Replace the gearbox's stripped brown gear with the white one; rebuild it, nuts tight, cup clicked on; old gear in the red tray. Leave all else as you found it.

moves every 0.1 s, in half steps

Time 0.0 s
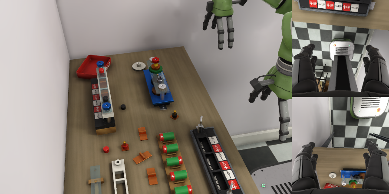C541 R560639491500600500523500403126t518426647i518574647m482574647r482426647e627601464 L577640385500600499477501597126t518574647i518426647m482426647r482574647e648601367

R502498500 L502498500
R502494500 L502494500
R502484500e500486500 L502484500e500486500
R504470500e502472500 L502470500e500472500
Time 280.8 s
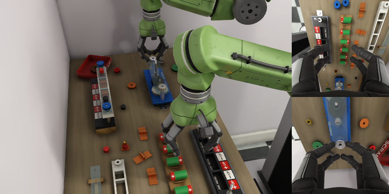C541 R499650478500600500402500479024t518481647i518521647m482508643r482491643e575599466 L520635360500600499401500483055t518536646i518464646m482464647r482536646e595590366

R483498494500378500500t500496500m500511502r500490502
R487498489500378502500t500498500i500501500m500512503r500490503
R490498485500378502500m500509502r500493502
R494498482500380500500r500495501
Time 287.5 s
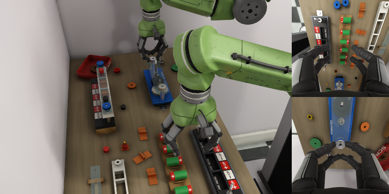C541 R499650478500600500401500486019t518483647i518518647m482506642r482494643e575599466 L520636360500600499401500483055t518536646i518464646m482464647r482536646e595590366

R518500500498606500500t500510496i500484494m500496499r500503499
R518500496498606500500m500497499r500502499
R518498494500604500500t500511496i500483494m500495498r500504498
R515498492500598500500i500482493
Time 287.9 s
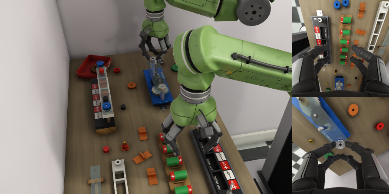C541 R502650477500600500417499556019t518483646i518518647m482506643r482493643e578600466 L520635360500600499401500483055t518536646i518464646m482464647r482536646e595590366

R510498495500564500500m500494497r500505497
R506498497500526500500r500505498
hold
hold
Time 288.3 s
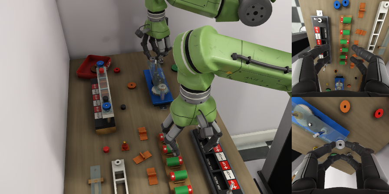C541 R503650476500600500430499571019t518483647i518518647m482506643r482493643e579600466 L520636360500600499401500483055t518536646i518464646m482464647r482536646e595590366

R502498500500498500500t500509496i500487495m500496498r500504498
R500498502500490500500t500503499i500495499m500499500r500501500
R496498504500454500500t500499500i500501500m500501500r500499500
R491498507500416500500t500499500m500501500r500499500
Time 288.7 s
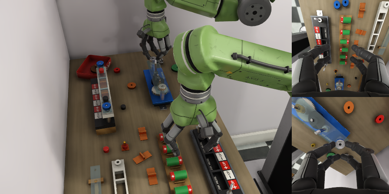C541 R502650477500600500417500555021t518482647i518519647m482507643r482492643e578600466 L520635360500600499401500483055t518536646i518464646m482464647r482536646e595590366

R489500507500398500500t500498500i500502500m500502500r500498500
R486500505500394500500t500497500i500502500m500502500r500497500
R486500501500392500500t500496500i500504500m500504500r500496500
R484498498500392500500t500498500i500504499
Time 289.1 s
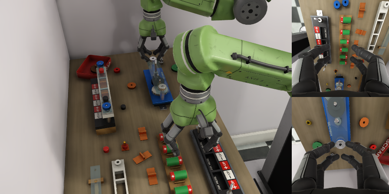C541 R499651478500600500401500483028t518478647i518522647m482510643r482489643e575599466 L520636360500600499401500483055t518536646i518464646m482464647r482536646e595590366

R485498493500392500500i500502500m500508502r500494502
R487498491500392502500i500499500m500509503r500492503
R491498489500394502500i500499500m500509503r500492503
R493498487500394500500i500499500m500506502r500494502
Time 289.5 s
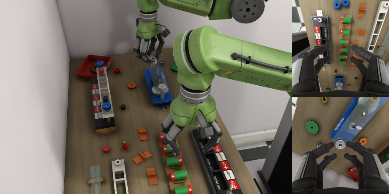C541 R496650476499600500440500420029t518478647i518523647m482519646r482481646e573598466 L520635360500600499401500483055t518536646i518464646m482464647r482536646e595590366

R494498484500392500500m500504501r500496501
R495498486500400500500
R499498490500436500500
R502498496500474500500m500501500r500499500
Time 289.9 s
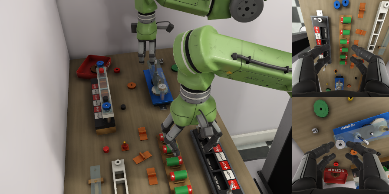C541 R495650473500600500493500400029t518478647i518523647m482521646r482479646e571597466 L520636360500600499401500483055t518536646i518464646m482464647r482536646e595590366

hold
hold
R502500500500502500500t500503500i500497500m500498500r500503500
R502498500500504500500t500505500i500495500m500495500r500505500
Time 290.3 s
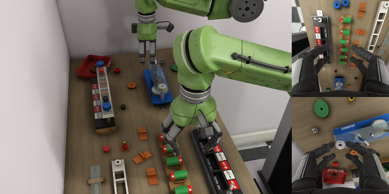C541 R495651473500600500492500400026t518479647i518521647m482521646r482479646e572597466 L520635360500600499401500483055t518536646i518464646m482464647r482536646e595590366

R502498502500506502500t500505500i500495500
R502498502500506502500t500504500i500495500m500495500r500504500
R502500500500506500500t500504498i500493497m500495498r500505498
R502498502500512500500t500508497i500486495m500490496r500511496
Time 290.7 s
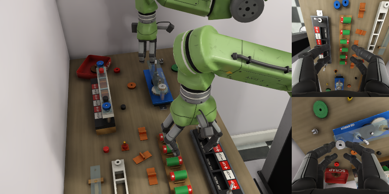C541 R495650474500600500488500401021t518482647i518519647m482515645r482485646e572597466 L520635360500600499401500483055t518536646i518464646m482464647r482536646e595590366

R503498508500544500500t500513494i500481492m500485493r500515493
R505498514500582500500i500482493m500488495
R509498513500602500500t500514495i500480492m500492497r500509497
R511498513500604500500r500506498
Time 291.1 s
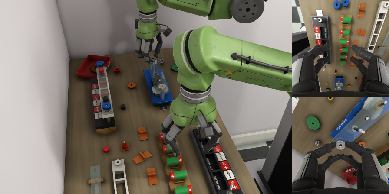C541 R497651476500600500437500422019t518483646i518518646m482506642r482494642e572598466 L520635360500600499401500483055t518536646i518464646m482464647r482536646e595590366

R513498511500604500500
R515498511500606500500t500513495
R517498506500606500500
R517498504500606500500
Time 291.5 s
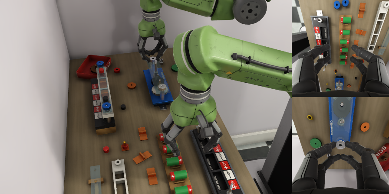C541 R499651477500600500401500486019t518483646i518518646m482506642r482494642e575599466 L520636360500600499401500483055t518536646i518464646m482464647r482536646e595590366

R518498500500604500500
R518498498500606500500
R518500496500606500500
R516500494500598500500
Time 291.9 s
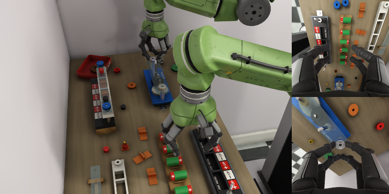C541 R502651477500600500417500556019t518483646i518518646m482506642r482494642e578600466 L520636360500600499401500483055t518536646i518464646m482464647r482536646e595590366

R512498495500564500500
hold
hold
hold
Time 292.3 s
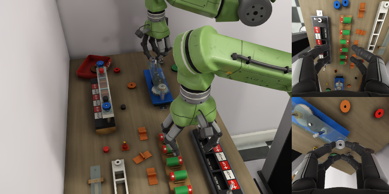C541 R503651476500600500430500571019t518483646i518518646m482506642r482494642e579600466 L520636360500600499401500483055t518536646i518464646m482464647r482536646e595590366

R502498502500498500500t500507498i500490497m500497499r500503499
R500498502500490500500t500501500i500500501m500499500r500501500
R496498504500454500500t500499500i500501500m500501500r500499500
R491500507500418500500t500499500i500502500m500502500r500498500
